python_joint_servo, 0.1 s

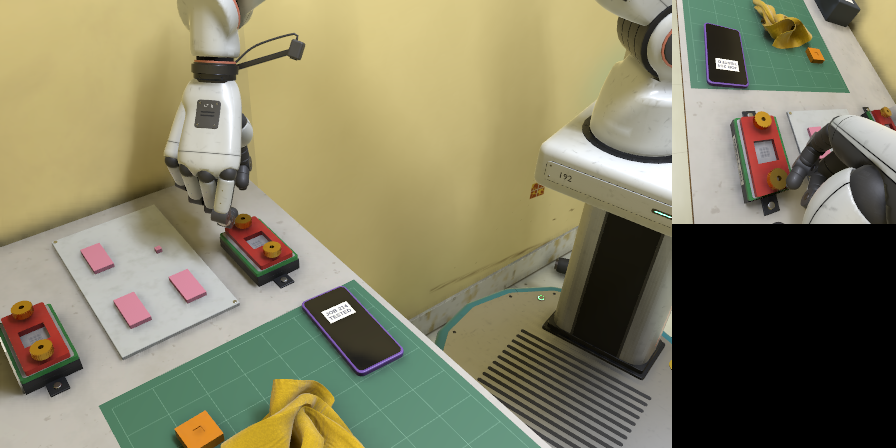R joints 47 45 76 9 68 -112, 555 -416 853, -20 -12 -97, 82 52 -23, 23, tips 24 37 154, 23 100 156, 9 62 105, -14 57 94, -30 55 84. Torso joints 503. Camera 1086 257 1449, -60 -53 -60, -66 75 0
arm.servo_j([0.813, 0.788, 1.323, 0.160, 1.184, -1.956])
arm.gripper.move(0.023)
arm.move_thumb(0.024, 0.037, 0.154)
arm.move_index(0.023, 0.100, 0.156)
arm.move_middle(0.009, 0.062, 0.105)
arm.move_ring(-0.014, 0.057, 0.094)
arm.move_little(-0.030, 0.055, 0.084)
torso.move(0.503)

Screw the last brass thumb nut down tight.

arm.servo_j([0.826, 0.764, 1.374, 0.163, 1.158, -1.966])
arm.move_thumb(0.024, 0.036, 0.154)
arm.move_index(0.022, 0.100, 0.157)
